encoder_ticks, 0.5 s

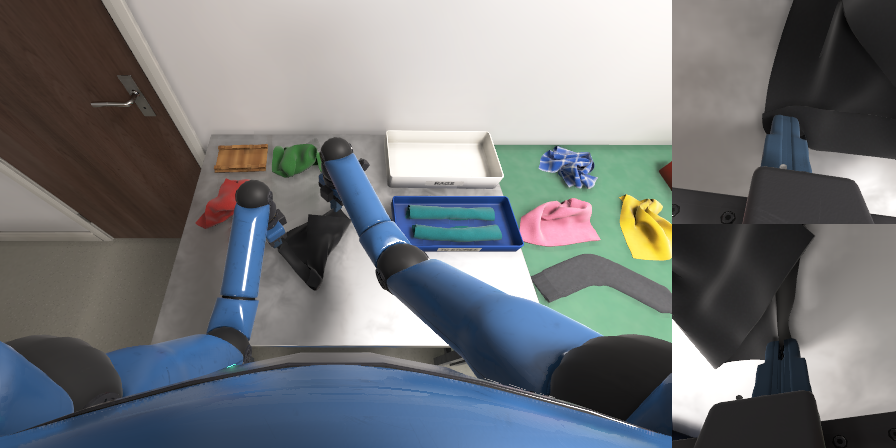R joints -23 35 60 0 -95 -111, 593 -2 29, 0 0 -100, 73 69 0, 2. L joints -5 7 100 2 -107 -46, 477 170 19, 0 -4 -100, -79 -62 2, 0. Torso joints 726. Base. Head 0 60. Camera 97 0 785, 50 0 -87, 0 -100 0
1790,2442,2733,2047,967,790,2,1988,2132,3181,2075,834,1527,0,726,0,0,2048,2047,2733

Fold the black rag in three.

1787,2441,2734,2047,967,792,0,1972,2122,3244,2059,781,1539,30,726,0,0,2048,2047,2733
